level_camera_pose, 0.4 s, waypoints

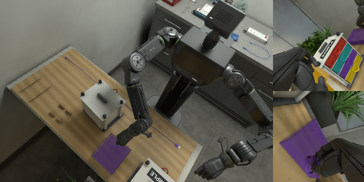R 43 926 232, -27 93 26, -63 3 -78, 6, tips 12 30 104, 20 48 105, 5 50 105, -8 36 47, -18 35 42. L 380 759 64, -28 94 -22, 86 34 38, 15, tips 14 -19 90, 14 -59 92, 6 -36 62, -8 -34 55, -18 -32 50. Base. Camera 1010, 12 85 51, 99 -14 0
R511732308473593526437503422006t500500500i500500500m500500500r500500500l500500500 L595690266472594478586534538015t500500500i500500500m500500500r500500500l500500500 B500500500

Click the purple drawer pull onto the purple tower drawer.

R511732308473593525437503422000t501506498i499497498m500497499r499500501l501499501 L595690266472594478586534538016i500499500
